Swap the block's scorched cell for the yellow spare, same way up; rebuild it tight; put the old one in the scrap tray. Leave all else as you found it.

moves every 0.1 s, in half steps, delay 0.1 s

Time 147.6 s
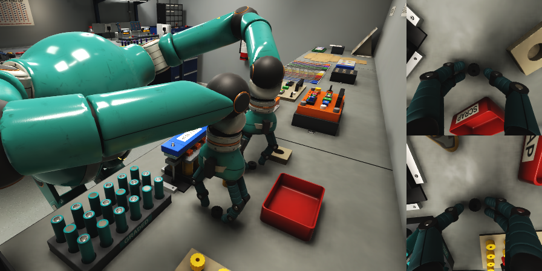C528 R513588340500600500582500443037t500472646i512526647m488526647e448532301 L539589383500600500597500524033t500526646i512476647m488476647e535510454

R500506500t500502500i500499500m500499500
Rt500505499i500496499m500496499
Rt500500501i500501500m500501500
Rt500499500
Rt500504500i500496500m500495500 Lt500494500i500505500m500505500
R500498500500498500500t500505500m500495500
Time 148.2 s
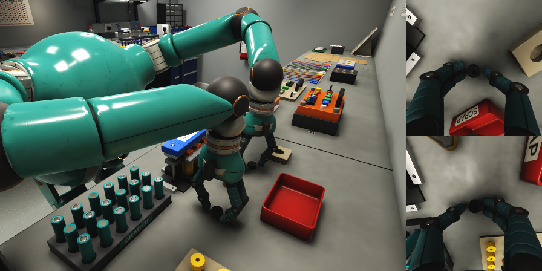C528 R513589340500600500582500443031t500475646i512523646m488523647e448533301 L539591383500600500597500524033t500526646i512476647m488476647e535511454

L500500500500498500500t500494500i500505500m500505500
R500500500t500505500i500496500m500495500 Lt500494500i500506500m500505500
Rt500505500i500496500m500495500 L500500500500500500500t500494500i500505500m500505500
Rt500505500m500495500 Lt500494500i500505500m500505500
Rt500501500i500496501m500499500 Lt500499500i500501500m500503500
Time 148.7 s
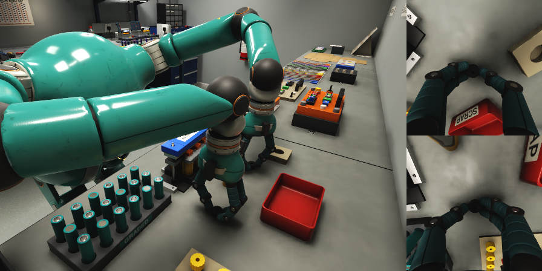C528 R513589340500600500583500444018t500482646i512517646m488516647e448533301 L539590383500600500597500524017t500517646i512483647m488483647e535511454

Rt500502499i500499500m500498499 Lt500495497i500504498m500504498
R500500500500502500500t500507497i500496498m500495498 Lt500490496i500508497m500508497
Rt500512495i500493497m500491497 L500500500500502500500t500486494i500511496m500510496
hold
Rm500491497 Lm500510496
